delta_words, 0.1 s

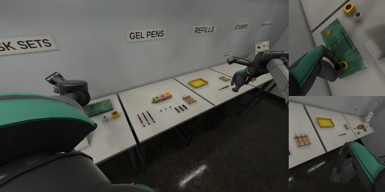R 486 313 446, 0 100 -1, 50 0 87, 26, tips 16 19 107, 16 76 108, 6 43 75, -10 40 66, -22 39 60. L -504 486 513, -30 94 -17, -81 -35 -47, 13, tips 21 -27 124, 23 -53 125, 6 -58 125, -10 -43 56, -22 -42 51. Base. Head 35 38. Camera 581, -1 63 78, 100 2 0

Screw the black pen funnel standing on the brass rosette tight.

R left 1 away 1 open 1t500500500i500500500m500500500r500500500l500500500 L left 1 away 1 tipaway 0 close 13t494489497i499504498m500506497r500500500l501501500 B500500500 E500500
